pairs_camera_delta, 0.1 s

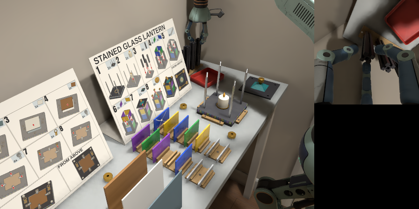R 191 -300 1231, 3 81 58, -60 48 -64, 36, tips 0 -26 147, 22 13 146, -23 13 146. Base. Camera 1396, -3 -81 -58

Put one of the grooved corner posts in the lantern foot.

position x=+0 y=+0 z=+0 rotation rx=-0.1 ry=-0.1 rz=-0.1 grip=-8 thumb thumb_x=+0 thumb_y=+5 thumb_z=+0 index index_x=-3 index_y=-2 index_z=+0 middle middle_x=+4 middle_y=-2 middle_z=+0 | base forward=+0 left=+0 turn_left=+0.0
